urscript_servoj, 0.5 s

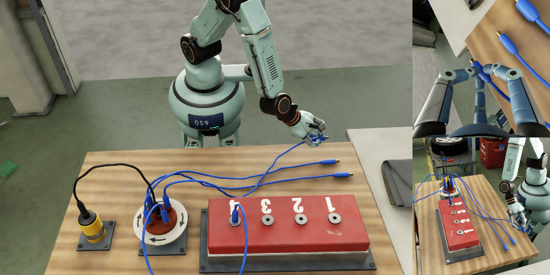R joints -36 30 123 84 34 29, 270 401 66, -15 64 -75, 26 -71 -65, 11, tips 0 -12 144, 13 5 144, -14 5 144. Torso joints 285. Base. Camera 1177 102 960, -72 -7 -69, -3 100 -7
servoj([-0.6282, 0.5184, 2.1504, 1.4685, 0.5863, 0.5101])
rq_move(235)
set_thumb([0.000, -0.012, 0.144])
set_index([0.013, 0.005, 0.144])
set_middle([-0.014, 0.005, 0.144])
set_torso([0.285])
set_base([0.000, 0.000, 0.0000])

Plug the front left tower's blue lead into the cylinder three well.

servoj([-0.6353, 0.3035, 2.1045, 0.8242, 0.3868, 1.0319])
rq_move(255)
set_thumb([0.000, -0.005, 0.141])
set_index([-0.005, -0.001, 0.134])
set_middle([0.006, -0.001, 0.134])
